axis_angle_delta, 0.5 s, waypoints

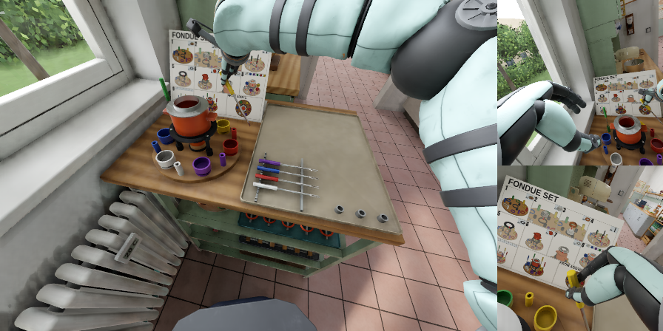R 708 -2 218, 26 37 -89, 88 -48 6, 2, tips 13 29 105, 13 49 106, 6 38 55. L 396 226 486, 36 -42 -83, -92 -33 -23, 45, tips 12 -10 104, 20 -67 105, 6 -68 105. Base. Head -6 36. Camera 199 -8 425, 64 -9 -76, -11 -99 3

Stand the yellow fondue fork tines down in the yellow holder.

right position: 6.1 6.1 3.9; rotation: 0.88 -0.46 -0.13 28.3; gripper: 0.0; thumb: 0.0 0.8 -0.2; index: 0.1 -0.8 -0.3; middle: 0.0 0.0 0.0
left position: 0.0 0.0 0.0; rotation: 0.25 0.95 -0.19 0.1; gripper: 4.5; thumb: 0.0 0.0 0.0; index: 0.0 0.0 0.0
base: 0.0 0.0 0.0
